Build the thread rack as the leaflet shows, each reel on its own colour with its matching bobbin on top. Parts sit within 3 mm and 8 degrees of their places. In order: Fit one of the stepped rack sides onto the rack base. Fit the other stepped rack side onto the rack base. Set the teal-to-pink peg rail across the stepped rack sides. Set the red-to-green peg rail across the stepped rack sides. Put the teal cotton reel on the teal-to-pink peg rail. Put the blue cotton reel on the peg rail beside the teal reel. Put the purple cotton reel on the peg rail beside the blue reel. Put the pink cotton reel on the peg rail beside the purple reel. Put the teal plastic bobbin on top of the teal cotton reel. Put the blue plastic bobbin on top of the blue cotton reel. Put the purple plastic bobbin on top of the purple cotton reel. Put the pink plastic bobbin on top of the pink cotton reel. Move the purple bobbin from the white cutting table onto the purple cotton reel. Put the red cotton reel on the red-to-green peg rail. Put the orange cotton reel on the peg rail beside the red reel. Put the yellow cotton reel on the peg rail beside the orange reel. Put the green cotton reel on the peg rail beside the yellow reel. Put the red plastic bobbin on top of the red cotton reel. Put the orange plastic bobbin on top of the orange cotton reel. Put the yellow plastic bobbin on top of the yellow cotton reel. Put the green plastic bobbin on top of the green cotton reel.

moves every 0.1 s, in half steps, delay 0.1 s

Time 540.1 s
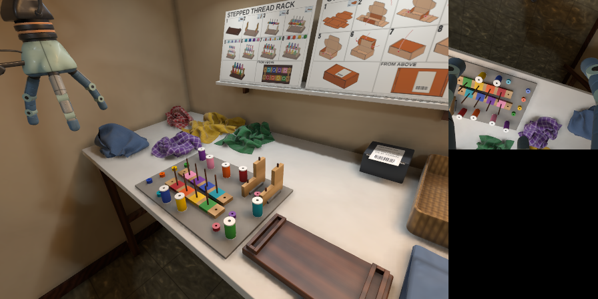C527 R413533368501600501443500582142t500418647i571541647m429541647e374440296

hold
B504500502
B514499507
B528498514
B542497520
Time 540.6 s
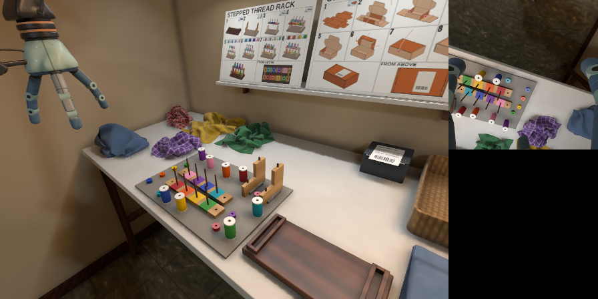C527 R414532371501600501441500581142t500418647i571541647m429541647e379440299

B552496525
B557496528
B561496531
B561496531
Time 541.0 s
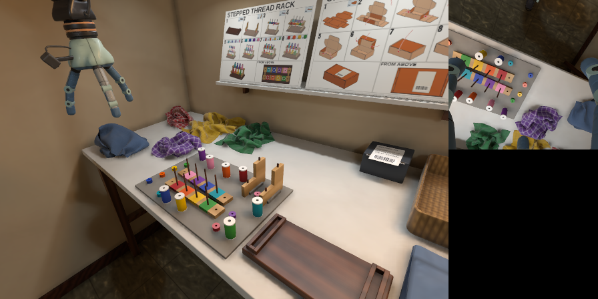C527 R427533389501600501434500575142t500418647i571541647m429541647e397440313

B557496528
B550497525
B538498519
B525498513
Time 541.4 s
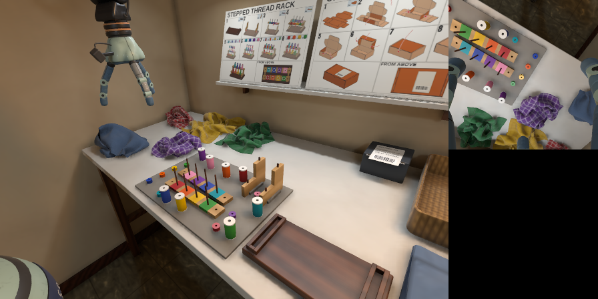C527 R438533406500600500429500570142t500418647i571541647m429541647e412440328

B512499506
hold
hold
hold
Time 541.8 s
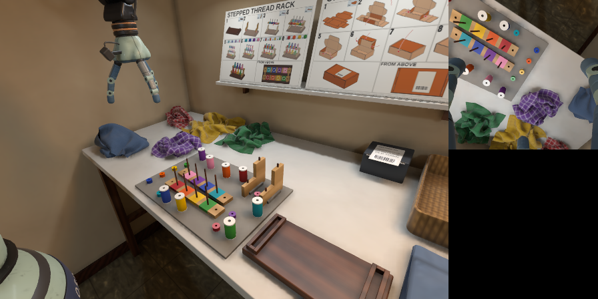C527 R438533408501600501428500570142t500418647i571541647m429541647e414440330

hold
hold
hold
hold
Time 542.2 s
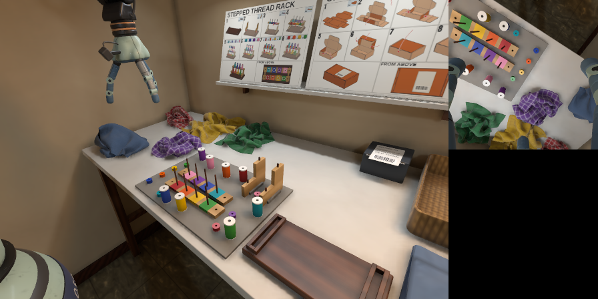C527 R438533408501600501428500570142t500418647i571541647m429541647e414440330

R510490498t500509500i492495500m508495500
R525482494500506500500t500512500i490494500m510494500
R552484486500524500500t500511500i490495500m510495500
R578492478500546500500t500508499i491495499m509495499
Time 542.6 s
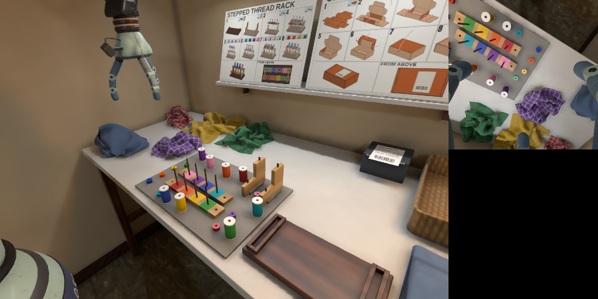C527 R444530406501600501434500575125t500429647i561535647m439535647e415440329

R591498478500560500500t500506500i491495500m509495500
R595502475498568499500t500505500i491494500m509494500
R589504477498570499500t500506500i490494500m510494500
R582506480500570500500t500507500i490494500m510494500
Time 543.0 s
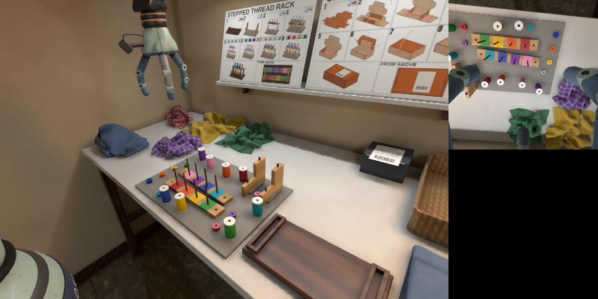C527 R464530402500600500477500597104t500436647i551529647m449529647e421442331

R577512480500570500500t500508500i490495500m510495500
R573514480499570497500t500508500i490494500m510494500
R570518481499570497500t500508500i490494500m510494500
R569522483498570499500t500508500i490494500m510494500
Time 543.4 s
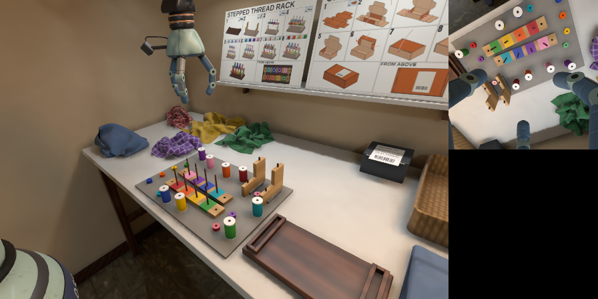C527 R480533397500600500530500596080t500446647i539522647m461522647e427445333

R565526481500570500500t500509500i489494500m511494500
R565528483501572498500t500511500i490494500m510494500
R562530484499570497500t500512500i495497500m505497500
R562534484498570499500t500512500i496498500m504498500
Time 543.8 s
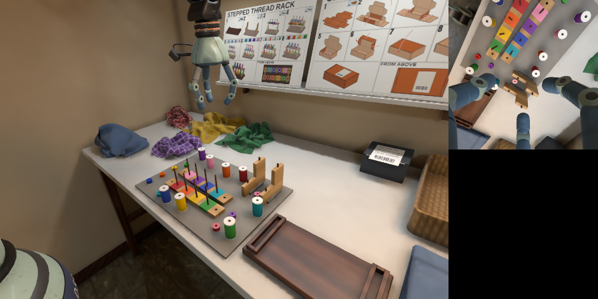C527 R494539394500600500574500567054t500459647i528516647m472516647e435450336

R562538484500570500500t500509500i499499500m501499500
R560540483501570498500t500505498i491495497m509495497
R560542483501570498500t500505500i499500500m501500500
R559542485500570500500t500506498i492496497m508496497
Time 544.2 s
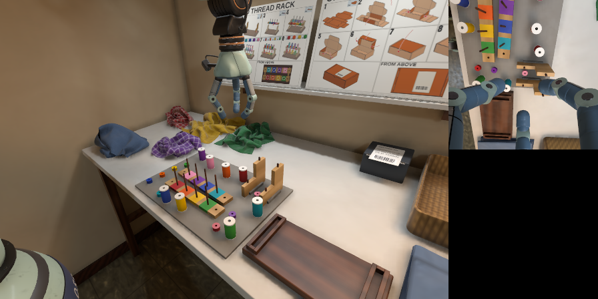C527 R508547390500600500598500521041t500468646i523513646m477513646e444456339

R560548483500572500500t500502501i503502501m497502501
R562552484499572497500
R565558483499572497500
R565562483501570498500
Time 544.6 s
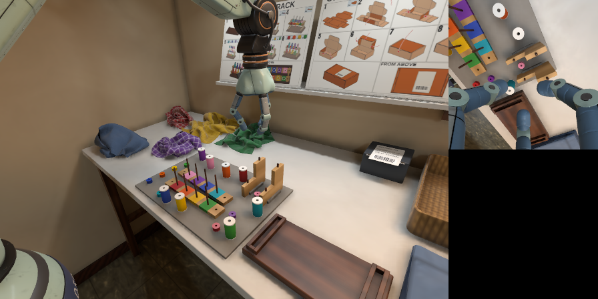C527 R521559387500600500595500468043t500470647i525515646m475515646e455465341

R563572482501568498500
R558578484501560498500
R535570490500538500500
R515554496500518500500
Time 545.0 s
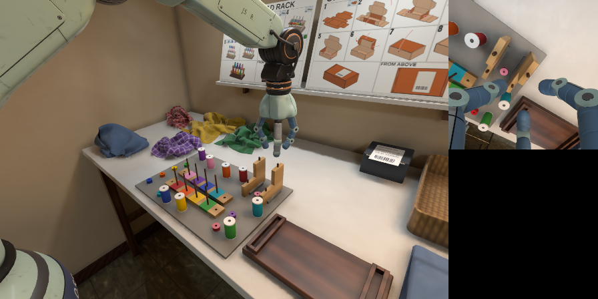C527 R533574384500600500573501432044t500470647i526515646m474515646e465477343

R503528499
hold
R500500500
hold
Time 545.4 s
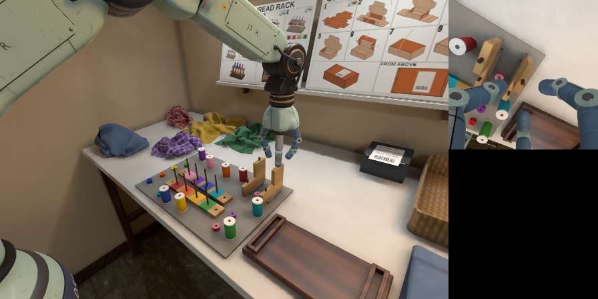C527 R533578384500600501572500430044t500470647i526515646m474515646e466479344

R499504502t500505500i496497500m504498500
R500520500
R501538498499500497500t500505500m504497500
R501544498t500505500i496498500m504497500
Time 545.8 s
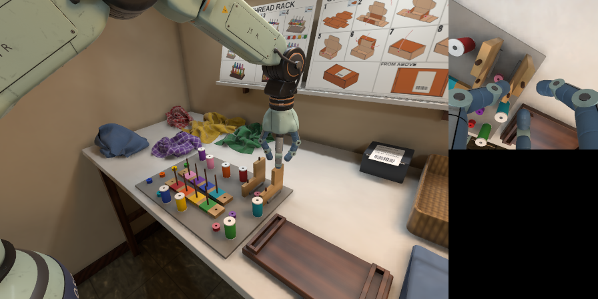C527 R533582384501600500572500431035t500474647i522513646m478513646e467480344

R500540500t500505500i496498500m504497500
R498530499t500505500i496498500m504498500
R500522500t500505500i496498500m504498500
R500512500t500505500i496498500m504498500
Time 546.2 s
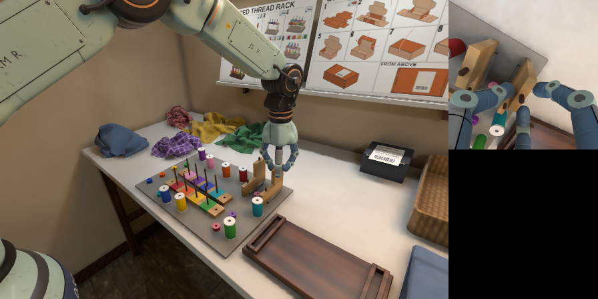C527 R533589384501600500572499431025t500480647i518510647m482510647e468483345

Rt500505500i496498500m504498500
R500500500t500505500i496497500m504498500
Rt500500499i496497500m504497500
Ri495497500m500499500
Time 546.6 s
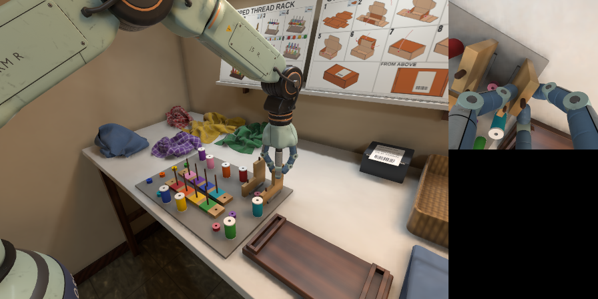C527 R533590384501600500572499431018t500484647i515509647m486509647e468484345

Rt500500499i495496499
Ri497498500
Rt500509496i491494494m511493494
Rt500517492i482489488m521488488
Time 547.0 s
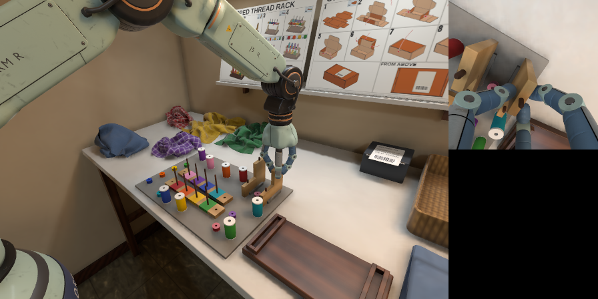C527 R533590384501600500572499431014t500483647i511507647m487508646e468484345

Rt500522488i476485481m526485482
Rt500522487i482485485m518486486
R500496500t500521488i481486484m519486485
R501480498
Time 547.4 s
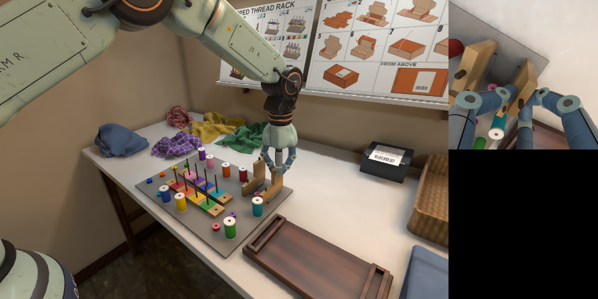C527 R533589384501600500572499431006t500484646i505506644m494506643e468484345

R502464495
R507462475498500499500
R514466454496500498500
R524466432495500498500
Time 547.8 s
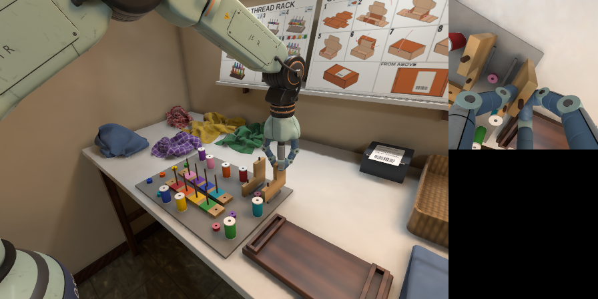C527 R535582379502600499572498431006t500484646i505506644m495506643e467479342

R531464413492500494500
R532468405488500492500
R533472403488500492500
R533480403486500492500
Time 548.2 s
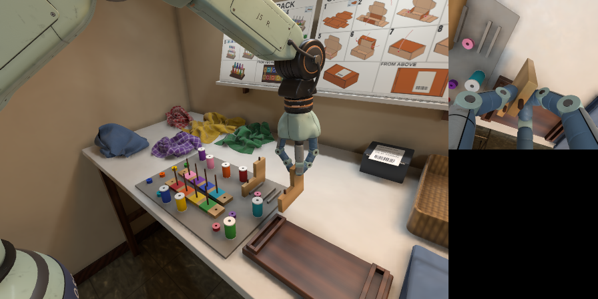C527 R541576362506600493572491431006t500484646i505506644m495506643e467474336

R534488401486498492500
R532498400486498492500
R534504401487500490500
R534512401487500490500
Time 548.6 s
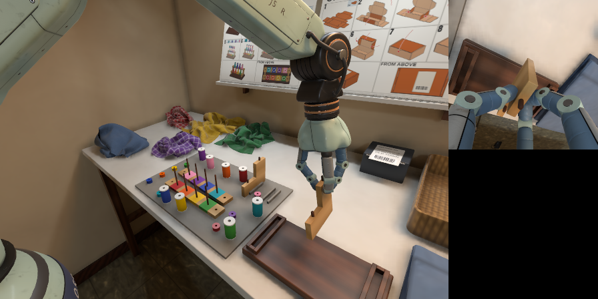C527 R550574337514598483571479433006t500484646i505506644m495506643e468471327

R534518401488500492500
R530522408490500493500
R527524420492500494500
R519526443494500495500
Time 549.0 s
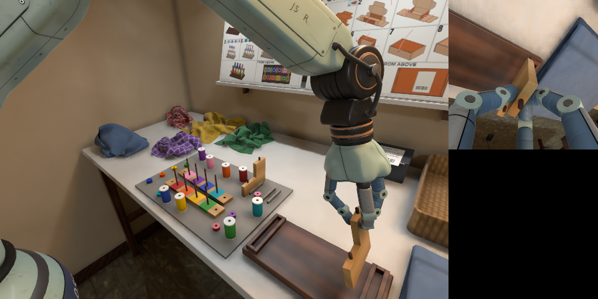C527 R557579317518595476570470435006t500484646i505506644m495506643e473474320

R510522467
R503514488
R502504496
hold
